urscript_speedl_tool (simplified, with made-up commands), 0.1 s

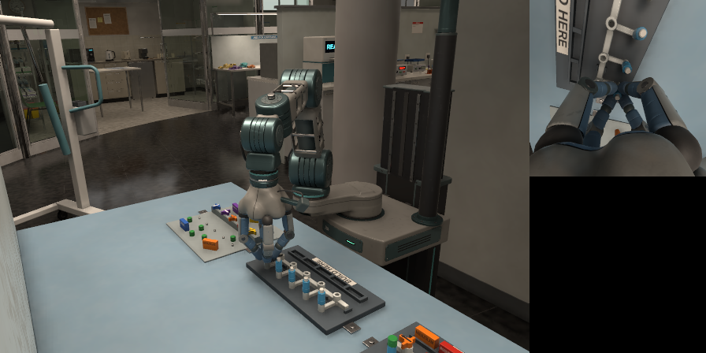R -9 450 815, 0 100 0, -99 0 -10, 8, tips 0 -14 157, 14 0 158, 0 12 157, -13 0 157. Base. Camera 502, -1 32 95, 100 3 0

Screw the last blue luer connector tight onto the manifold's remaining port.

speedl(in_tool([-0.003, -0.003, 0.003, 0.00, 0.00, 2.13]), a=5)
rq_move(255)
set_thumb([0.000, 0.000, 0.000])
set_index([0.000, 0.000, 0.000])
set_middle([0.000, 0.000, 0.000])
set_ring([0.000, 0.000, 0.000])
set_base([0.000, 0.000, 0.00])
